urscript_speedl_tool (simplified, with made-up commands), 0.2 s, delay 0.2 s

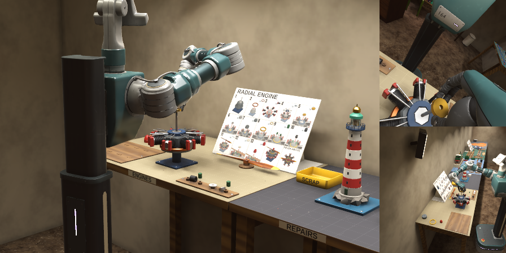R -48 411 2144, -1 100 -3, -71 -3 -70, 28, tips 15 24 124, 24 67 125, 6 68 125, -10 43 56, -22 42 51. Base. Camera 1433, 0 22 98, 100 0 0

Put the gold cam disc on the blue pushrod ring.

speedl(in_tool([0.001, 0.001, 0.016, 0.00, 0.00, 0.00]), a=5)
rq_move(219)
set_thumb([0.000, 0.000, 0.000])
set_index([0.000, 0.000, 0.000])
set_middle([0.000, 0.000, 0.000])
set_ring([0.000, 0.000, 0.000])
set_little([0.000, 0.000, 0.000])
set_base([0.000, 0.000, 0.00])
